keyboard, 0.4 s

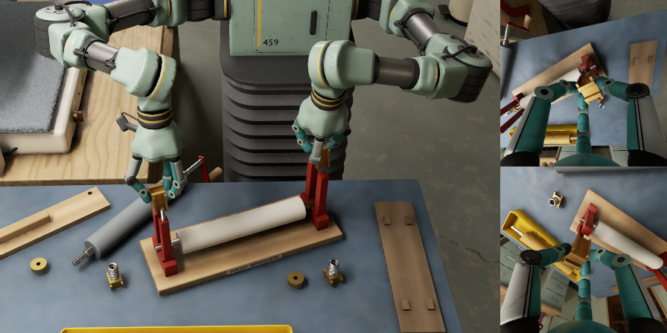R -152 938 932, 3 98 -17, 93 3 35, 18, tips 0 -30 147, 9 7 144, -8 7 144. L 134 936 1044, -6 98 16, 93 -1 38, 22, tips 0 30 146, 12 -7 145, -11 -7 145. Base. Camera 1148, 0 68 73, 100 -1 0

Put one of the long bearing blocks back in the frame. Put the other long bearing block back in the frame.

R> f8 s1 x15 L> f6 e1 j1 x15
